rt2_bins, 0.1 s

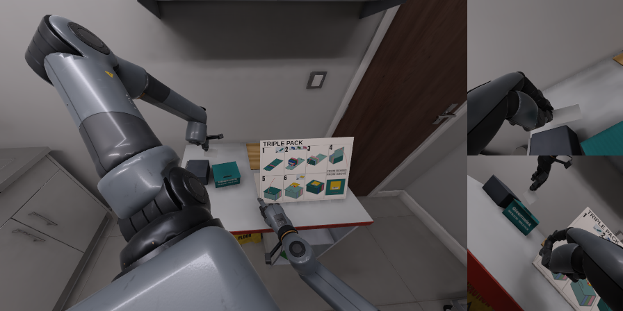R 385 256 50, 27 45 -85, 20 83 51, 0, tips 36 77 95, 29 110 120, 6 40 65, -13 37 59. L 310 652 166, 10 9 -99, -32 -94 -12, 0, tips 17 -41 123, 24 -51 125, 6 -55 122, -14 -43 56. Base. Head 57 43. Camera 96 70 672, 40 61 -68, 84 -55 0

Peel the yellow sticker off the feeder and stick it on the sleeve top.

0 128 128 128 128 128 128 255 128 128 128 128 128 128 128 128 128 128 128 128 132 117 126 129 128 143 255 128 128 128 128 128 128 128 128 128 128 128 128 128 128 128 128 128
